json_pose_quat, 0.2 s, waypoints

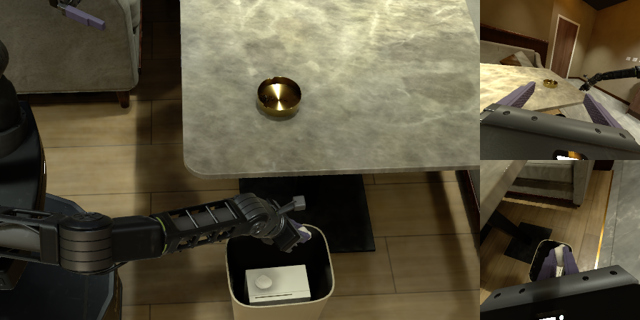R 755 -114 648, 50 28 -82, 48 -88 0, 16. L 349 355 905, 86 -51 -7, -51 -86 -3, 110. Camera 527 -953 2141, 6 57 -82, 100 -6 3
{"right": {"position": [0.755, -0.114, 0.648], "rotation": [0.075, -0.924, -0.236, -0.292], "gripper": 0.016}, "left": {"position": [0.349, 0.355, 0.905], "rotation": [0.168, 0.703, -0.204, 0.660], "gripper": 0.110}}

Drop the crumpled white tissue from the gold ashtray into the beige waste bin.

{"right": {"position": [0.755, -0.111, 0.598], "rotation": [0.074, -0.923, -0.234, -0.295], "gripper": 0.014}, "left": {"rotation": [0.168, 0.702, -0.204, 0.661]}}
